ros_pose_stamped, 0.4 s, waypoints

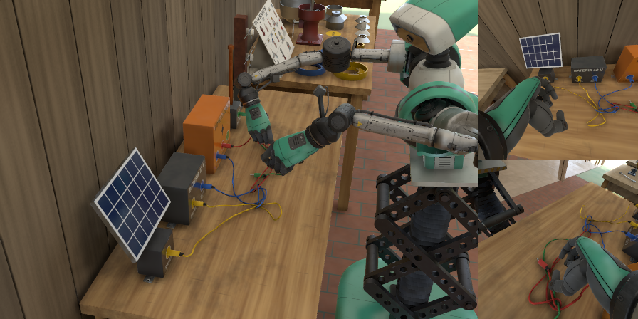R 519 -39 886, -32 -24 -92, -34 93 -12, 15, tips 17 26 107, 17 68 108, 7 44 75, -10 40 66, -21 39 60. L 418 396 1076, 17 -39 -91, -91 -43 1, 15, tips 17 -26 107, 17 -68 107, 6 -43 74, -10 -40 66, -21 -39 60. Base. Camera 262 1528 1807, 19 -82 -53, -97 -23 0
right_pose: {position: {x: 0.5190, y: -0.0388, z: 0.8864}, orientation: {x: 0.159, y: -0.966, z: 0.093, w: 0.183}}
right_gripper: {position: 0.0151}
right_thumb: {thumb_x: 0.0170, thumb_y: 0.0260, thumb_z: 0.1065}
right_index: {index_x: 0.0174, index_y: 0.0684, index_z: 0.1078}
right_middle: {middle_x: 0.0066, middle_y: 0.0436, middle_z: 0.0746}
right_ring: {ring_x: -0.0100, ring_y: 0.0401, ring_z: 0.0661}
right_little: {little_x: -0.0211, little_y: 0.0387, little_z: 0.0597}
left_pose: {position: {x: 0.4184, y: 0.3961, z: 1.0760}, orientation: {x: 0.825, y: -0.522, z: 0.180, w: 0.121}}
left_gripper: {position: 0.0149}
left_thumb: {thumb_x: 0.0169, thumb_y: -0.0259, thumb_z: 0.1068}
left_index: {index_x: 0.0174, index_y: -0.0684, index_z: 0.1074}
left_middle: {middle_x: 0.0058, middle_y: -0.0433, middle_z: 0.0745}
left_ring: {ring_x: -0.0097, ring_y: -0.0402, ring_z: 0.0659}
left_little: {little_x: -0.0214, little_y: -0.0393, little_z: 0.0600}
base: {forward: 0.0000, left: 0.0000, turn_left: 0.000}

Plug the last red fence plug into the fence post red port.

right_pose: {position: {x: 0.5203, y: -0.0355, z: 0.8781}, orientation: {x: 0.031, y: -0.976, z: 0.010, w: 0.217}}
right_gripper: {position: 0.0155}
right_thumb: {thumb_x: 0.0169, thumb_y: 0.0259, thumb_z: 0.1065}
right_index: {index_x: 0.0174, index_y: 0.0683, index_z: 0.1078}
right_ring: {ring_x: -0.0104, ring_y: 0.0407, ring_z: 0.0652}
right_little: {little_x: -0.0208, little_y: 0.0387, little_z: 0.0597}
left_pose: {position: {x: 0.4182, y: 0.3960, z: 1.0764}, orientation: {x: 0.825, y: -0.522, z: 0.180, w: 0.121}}
left_gripper: {position: 0.0147}
left_thumb: {thumb_x: 0.0169, thumb_y: -0.0258, thumb_z: 0.1068}
left_index: {index_x: 0.0173, index_y: -0.0684, index_z: 0.1073}
left_ring: {ring_x: -0.0097, ring_y: -0.0407, ring_z: 0.0656}
left_little: {little_x: -0.0217, little_y: -0.0394, little_z: 0.0595}
base: {forward: 0.0001, left: -0.0001, turn_left: 0.000}
